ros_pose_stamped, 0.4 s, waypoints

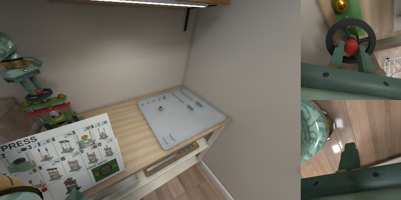R 151 -289 466, 19 -5 -98, 66 -73 17, 0. L 344 715 1147, -1 -1 -100, -95 -31 2, 27. Base. Head 20 38. Camera 134 30 1425, 74 27 -61, 34 -94 0
right_pose: {position: {x: 0.1508, y: -0.2893, z: 0.4659}, orientation: {x: 0.927, y: 0.361, z: 0.082, w: 0.058}}
right_gripper: {position: 0.0000}
left_pose: {position: {x: 0.3443, y: 0.7155, z: 1.1465}, orientation: {x: 0.809, y: -0.588, z: -0.004, w: 0.007}}
left_gripper: {position: 0.0266}
base: {forward: 0.0000, left: 0.0000, turn_left: 0.000}
head: {pan: 0.348, tilt: 0.662}

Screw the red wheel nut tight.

right_pose: {position: {x: 0.1508, y: -0.2896, z: 0.4658}, orientation: {x: 0.927, y: 0.361, z: 0.082, w: 0.058}}
left_pose: {position: {x: 0.3437, y: 0.7155, z: 1.1468}, orientation: {x: 0.476, y: -0.879, z: -0.004, w: 0.004}}
left_gripper: {position: 0.0206}
base: {forward: -0.0003, left: 0.0003, turn_left: 0.000}
